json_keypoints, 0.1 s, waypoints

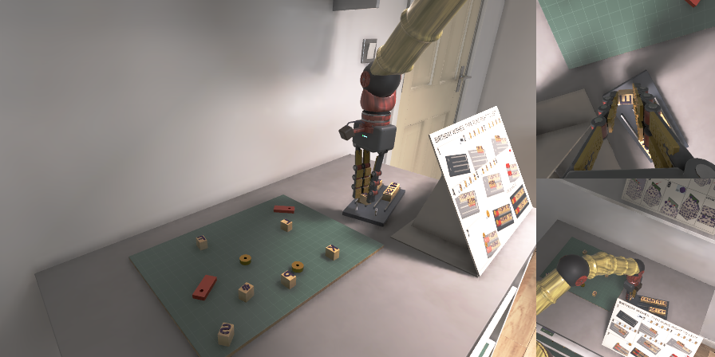R 585 -374 83, -1 1 -100, 92 -40 -1, 23. Base. Camera 307 345 445, 59 -70 -40, -77 -64 -1
{"arm": {"points": [585.7, -375.0, 202.6, 565.1, -365.7, 82.7, 605.0, -382.9, 82.4]}, "base": [0.0, 0.0, 0.000]}

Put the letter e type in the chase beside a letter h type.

{"arm": {"points": [572.3, -474.4, 194.3, 551.7, -476.6, 74.3, 592.2, -473.5, 74.2]}, "base": [0.5, 0.1, 0.001]}
